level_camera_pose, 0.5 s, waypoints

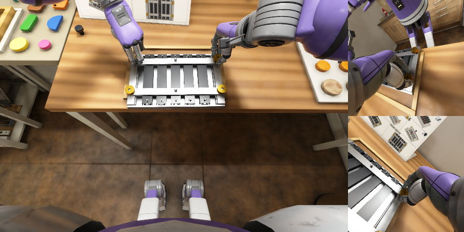R 137 386 345, -1 100 -1, -19 1 98, 19, tips 15 30 124, 23 64 125, 6 63 125, -10 43 55. L -127 386 342, 1 100 0, -59 0 81, 19, tips 16 -28 124, 24 -63 125, 6 -62 124, -11 -43 56. Base. Head 0 69. Camera 435, 0 93 36, 100 0 0
R534597336499600499481501598019t500500500i500500500m500500500r500500500 L468596335501600500441500581019t500500500i500500500m500500500r500500500 B500500500 E500500

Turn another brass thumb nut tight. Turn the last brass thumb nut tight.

R534596336500600500553500585004t504522492i499488496m500491496 L468596335500600500511500599004t502477493i499510496m499508497
